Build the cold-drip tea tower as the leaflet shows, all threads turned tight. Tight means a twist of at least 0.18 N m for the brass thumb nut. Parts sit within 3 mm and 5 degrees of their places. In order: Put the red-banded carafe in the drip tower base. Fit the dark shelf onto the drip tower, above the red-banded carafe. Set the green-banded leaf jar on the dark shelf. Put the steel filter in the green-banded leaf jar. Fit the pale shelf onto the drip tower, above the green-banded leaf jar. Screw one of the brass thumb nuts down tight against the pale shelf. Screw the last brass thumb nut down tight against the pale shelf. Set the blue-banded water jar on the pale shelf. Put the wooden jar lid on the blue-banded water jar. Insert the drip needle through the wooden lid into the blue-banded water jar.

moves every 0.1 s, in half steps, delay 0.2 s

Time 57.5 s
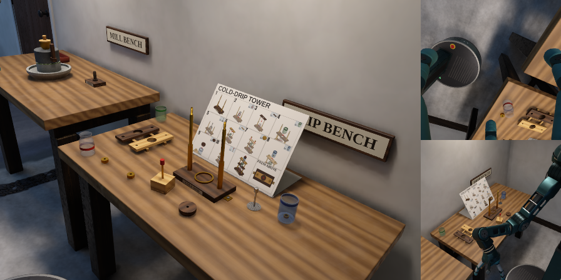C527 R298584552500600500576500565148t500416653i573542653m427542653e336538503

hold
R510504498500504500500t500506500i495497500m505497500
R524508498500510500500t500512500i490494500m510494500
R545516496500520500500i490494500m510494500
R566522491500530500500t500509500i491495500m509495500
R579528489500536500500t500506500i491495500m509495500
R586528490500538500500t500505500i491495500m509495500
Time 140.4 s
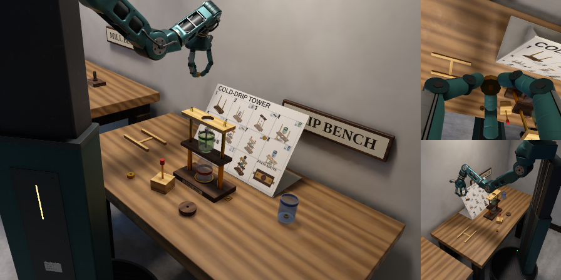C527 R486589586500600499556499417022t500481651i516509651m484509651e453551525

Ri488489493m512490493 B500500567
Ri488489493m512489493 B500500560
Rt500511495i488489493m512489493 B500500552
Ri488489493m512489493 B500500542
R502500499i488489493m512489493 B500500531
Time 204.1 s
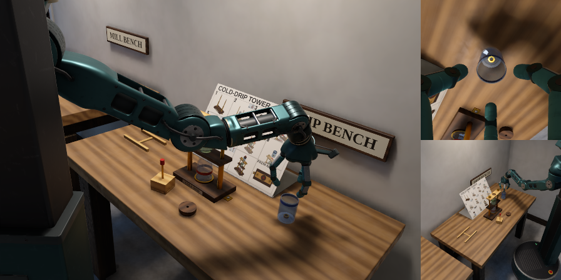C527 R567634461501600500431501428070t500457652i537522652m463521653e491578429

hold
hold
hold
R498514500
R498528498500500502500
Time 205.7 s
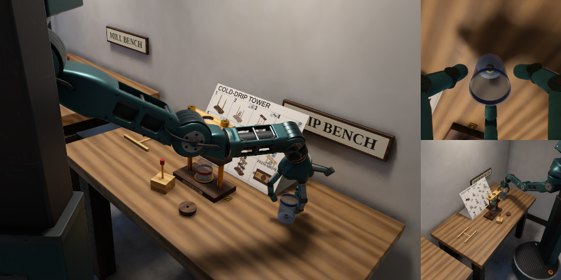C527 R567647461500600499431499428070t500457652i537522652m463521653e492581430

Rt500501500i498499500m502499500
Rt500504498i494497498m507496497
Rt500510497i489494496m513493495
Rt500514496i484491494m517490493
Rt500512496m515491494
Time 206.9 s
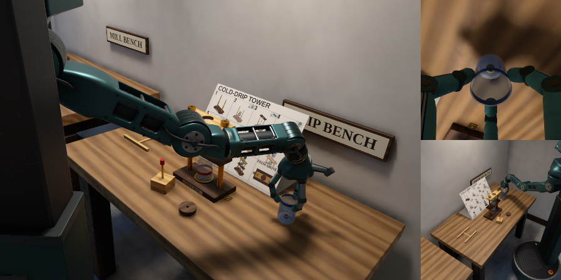C527 R567647461500600499431499428049t500467652i529517652m472516652e492581430

R498468500e500466500
R498460500e500458500
R500450500e500454500
R500442500e500456500
R500442500e500458500
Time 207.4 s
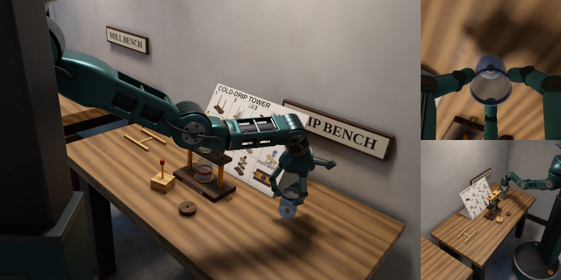C527 R566640461500600499431499428049t500467652i529517652m472516652e492574430

R500450500e500458500
R498460500e500458500
R498458500e500456500
R500454500e500454500
R500454500e502456500
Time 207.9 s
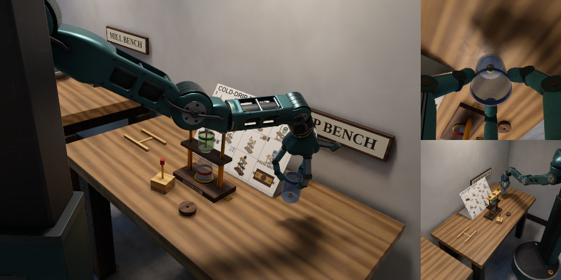C527 R567626461500600499431499428049t500467652i529517652m472516652e491562429

R500458500e502456500
R500458500e500456500
R500458500e500456500
R498456500e500458500
R498454500e500456500
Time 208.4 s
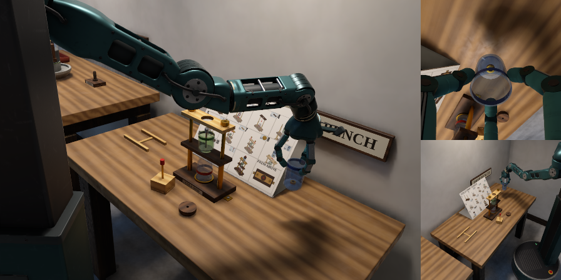C527 R567614461500600499431499428049t500467652i529517652m472516652e491550430

R500454500e502454500
R500456500e502456500
R500458500e500458500
R500460500t500511497i485492495m515493495e500458500
R500464500i485492495m515493495e502458500
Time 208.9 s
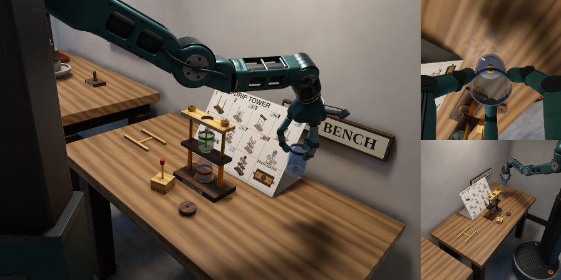C527 R567602461500600499431499428049t500467652i529517652m472516652e491539430

R498472500i485492495m515493495e502458500
R498482500i485493495m515493495e502472500
Ri485493494m516493494e502492500
Ri485493494m516493494
Ri485493494m516493494
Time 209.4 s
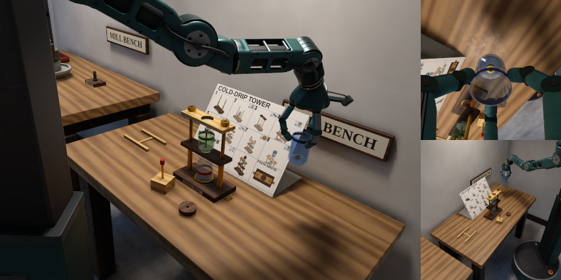C527 R566594461500600499431499428049t500467652i529517652m472516652e492528430

Ri485493495m516493495
Ri485493495m516493495
R496496504i485493495m516493495
R483490513500496500500i485493494m516493494
R464482525500492500500i485493495m516493494
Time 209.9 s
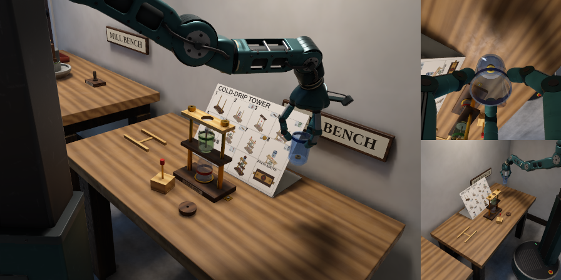C527 R566594461500600499431499428049t500467652i529517651m472516652e492528430

R441472540500488500500i485493495m516493494
R426462549500484500500i485493495m516493494
R420456554500482502500i485493494m516493494
R420452556500480502500i485493494m516493494
R420452556500480502500i485493494m516493494
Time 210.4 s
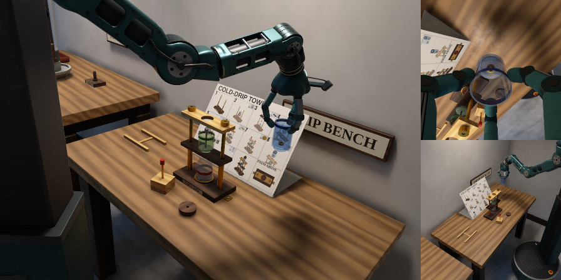C527 R553587471500600499439500421049t500467652i529517651m472516652e483539432

R420454556500482502500i485493495m516493494
R420456556500482500500i485493495m516493494
R418460558502480500500i485493495m516493494
R415466560502480502500i485493495m516493494
R413474560500480502500i485493495m516493494
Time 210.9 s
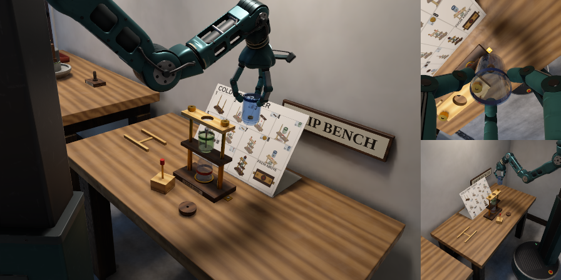C527 R531575486501600500454500411049t500467652i529517651m472516652e473546438

R413486562500480502500i485493495m516493494
R417502560500480502500i485493495m516493494
R428524551500482500500i485493495m516493494
R445540538500488500500i485493495m516493494
R468540520502494502500i485493495m516493494
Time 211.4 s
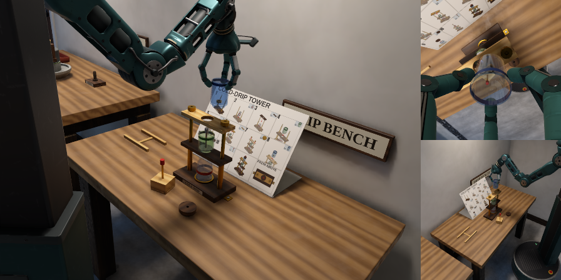C527 R508572502500600500471500404049t500467652i529517651m472516652e463549446

R490530505i485493495m516493494
R500516500502498500500i485493495m516493494
Ri485493495m516493494
R500500500500500500500i485493495m516493494
Ri485493495m516493494
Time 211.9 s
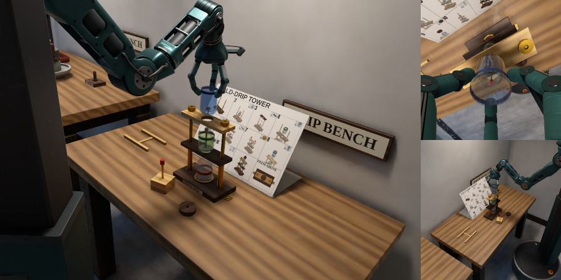C527 R503580506500600500476500403049t500467652i529517651m472516652e457552446

Ri485493495m516494494
R498504500i485493495m516494494
R498508498500500498500i485493495m516494494
R498510498498500498500t500511496i485493495m516494494
R498508500i485493495m516494494
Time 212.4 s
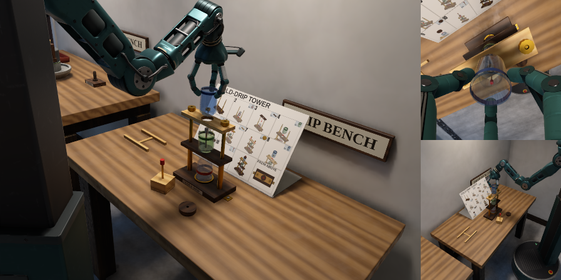C527 R502581506500600500475500403049t500467652i529517651m472516652e457552446

R498510500i485493495m516494495
R498510500i485493495m516494495
R500510500i485493495m516494495
R500510500i485493495m516494495
R500510498i485493495m516494495
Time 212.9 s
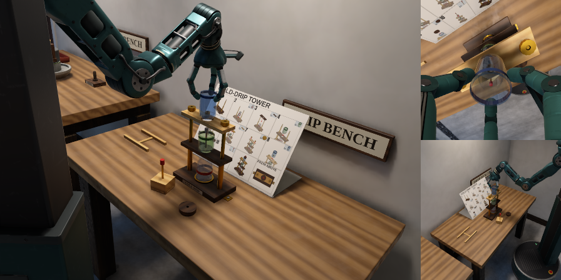C527 R502584506501600499475500403049t500467652i529517651m472516652e456553445

R500510498i485494495m516494494
R500510500i485494495m516494494
R500508500i485494495m516494494
Ri485494495m516494495
Ri484494495m516494495
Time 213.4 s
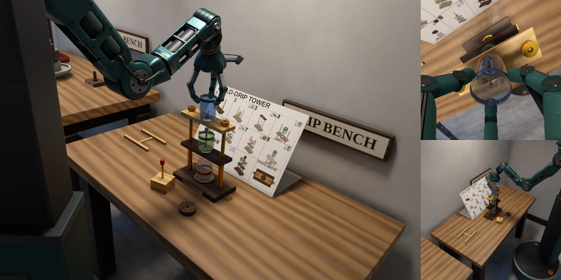C527 R502587505501600500475500403049t500467652i529517651m472516652e455554444

Ri484494495m516494495
Ri484494495m516494495
Rt500507498i490496497m511496497
Rt500502500i497499500m503499500
R500500500t500499500i501500500m499500500
Rt500499500i501501500m499501500
R500494502t500498500i502501500m498501500
R500478502t500498500i502501500m498501500
R498460496t500493500i506504500m493504500
R493446479t500492500i507504500m492504500
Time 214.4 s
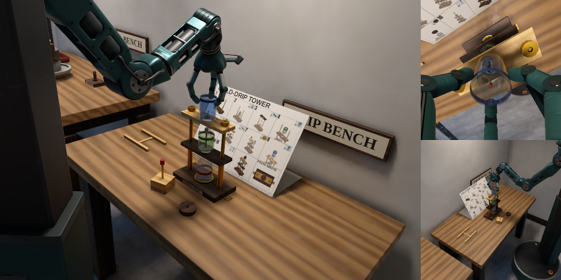C527 R502586505500600499475499403054t500465652i531518652m470517652e456554444

R485446457
R477462428500498500500
R470488410
R471522406i501500501
R474554414
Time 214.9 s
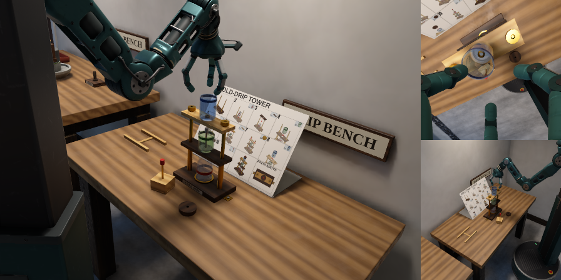C527 R499575497501600500476500403070t500457652i538522652m462522652e456555442

R479580430498498502500
R484594447
R489602461
R492604469
R494606473500502500500
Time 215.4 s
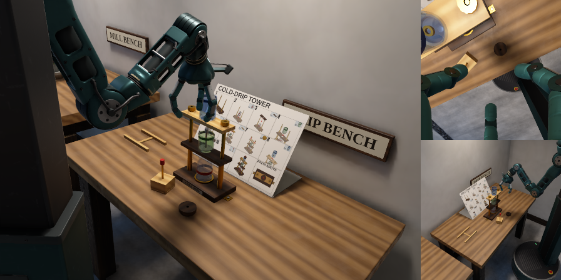C527 R493590476500600500477500403071t500456652i538522653m462522652e443565425

R496608478
R497608482
R497608484
R497608486500502500500
R497606488
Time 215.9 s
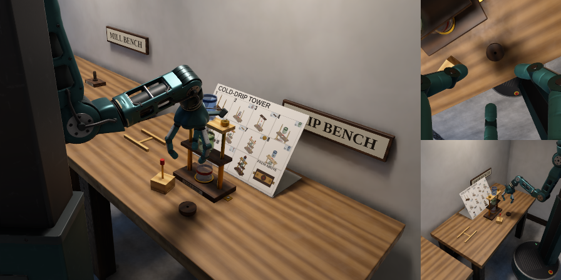C527 R491619469500600500476500403071t500456652i538522653m462522652e433569416

R499598490
R501584492
R500560494
R498538496
R498518500
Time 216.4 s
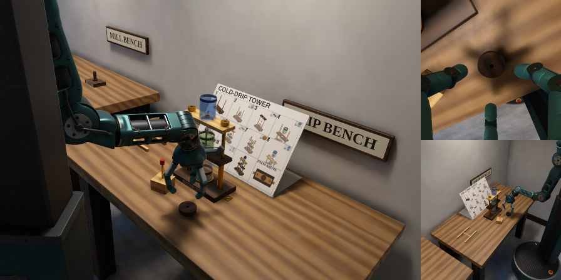C527 R491646466500600499476499403071t500456652i538522653m462522652e433569416

hold
hold
R502510500
R502524500
R502536502
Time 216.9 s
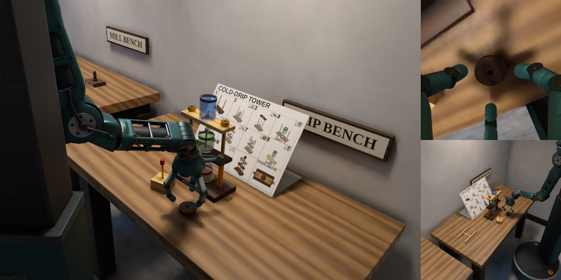C527 R491651466500600500476500403071t500456652i538522653m462522652e434569416

R500542502
R500536500
R500524500
R500512500
hold
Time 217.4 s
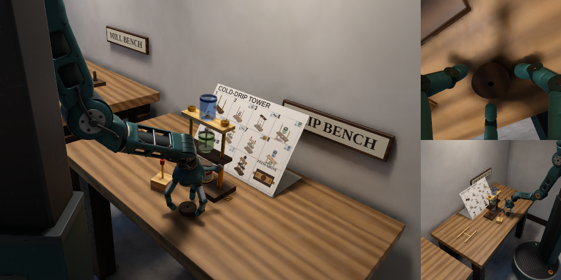C527 R491660466500600499476499403071t500456652i538522653m462522652e439567419

hold
hold
Rt500505501i495497500m505497500
Rt500510501i490494500m510494500
Rt500511500i489494500m510494500
Rt500512500i489494500m510494500
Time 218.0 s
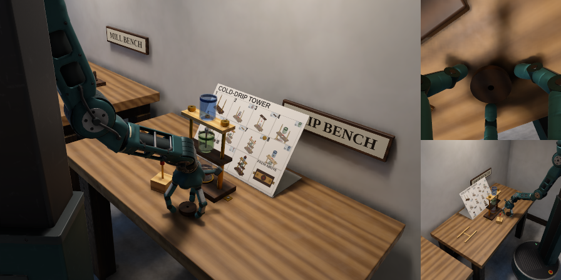C527 R491661466500600500476500403070t500457652i538522653m462522652e440567420

Rt500509497i489494496m511494496
Rt500521492i474485487m526485488
R500500500t500532483i462478474m538478474
Ri462478475m538478475
Rt500532484i462478475m540477473
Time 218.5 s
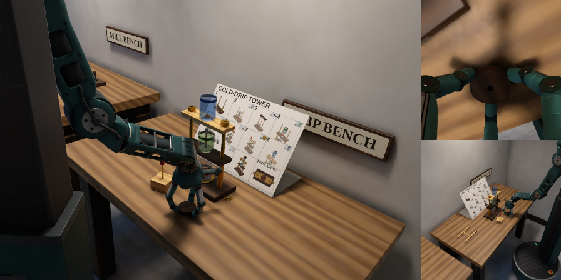C527 R491661466500600500476500403048t500468652i528516652m472516652e440567420

Rt500532484i462478475m540477473
R500490500i462478474m541477472
R500472500
R498448500500498500500
R498424500500494500500
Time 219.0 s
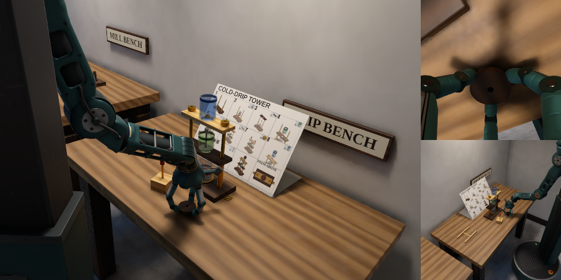C527 R491661466500600500476500403046t500470651i527515651m472516652e439567420

R496408500500492500500
R498400502500490500500
R500398506500488500500
R501396512500486500500
R501398516500486502500
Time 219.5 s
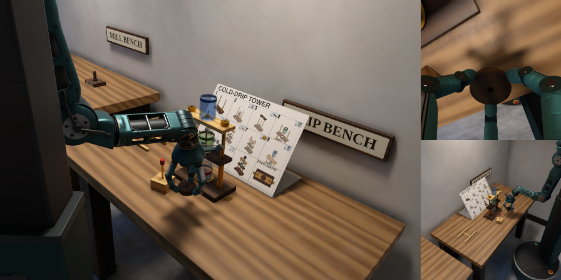C527 R490640466501600500481500402046t500470651i527515651m472516652e432569415

R503400520500486502500i461479475
R504400524500486502500i461479475
R506402527498486502500i461479475
R510402531498484500500i461479475
R509404537500484500500i461479475
